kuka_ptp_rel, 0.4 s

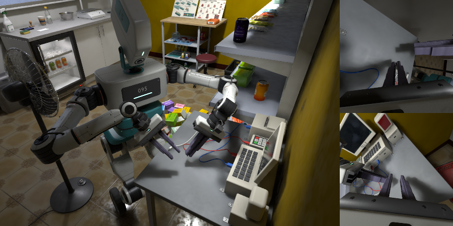R joints 85 44 -72 130 -112 72 104, 454 -34 115, 49 46 -74, -13 -80 -58, 28. L joints 86 35 -77 87 -65 83 17, 456 47 72, -22 -51 -83, -52 -66 54, 8. Torso joints 244. Base. Camera 973 -397 745, -69 46 -56, 56 83 -2

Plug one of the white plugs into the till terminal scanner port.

R: PTP_REL {A1 -4.71, A2 -11.32, A3 -4.50, A4 0.22, A5 -19.22, A6 1.92, A7 20.36}
L: PTP_REL {A1 -3.02, A2 2.28, A3 1.88, A4 -4.87, A5 3.66, A6 -4.52, A7 4.61}
L: GRIP(0.0)
